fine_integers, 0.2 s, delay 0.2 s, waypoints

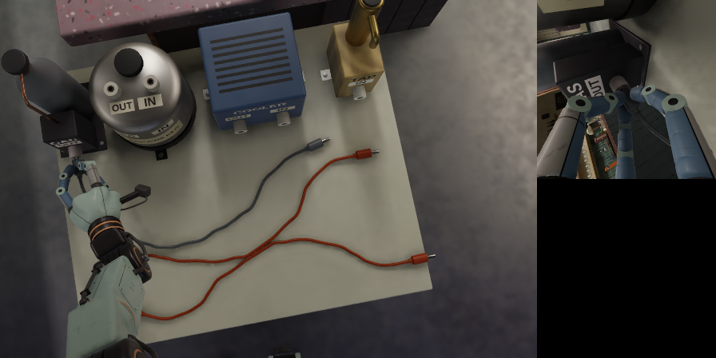R 629 221 63, 83 34 -44, -56 48 -68, 10, tips 0 -10 144, 14 5 146, -13 5 146. Base. Camera 420 -118 1096, 12 -2 -99, -17 -99 0
62897,22111,6262,-11891,16567,-2908,1006,0,-974,14418,1425,547,14564,-1320,494,14555,0,0,0

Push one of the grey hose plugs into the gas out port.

63032,22103,6224,-11771,16586,-2919,33,0,-877,14371,1078,397,14416,-972,345,14407,6,0,0
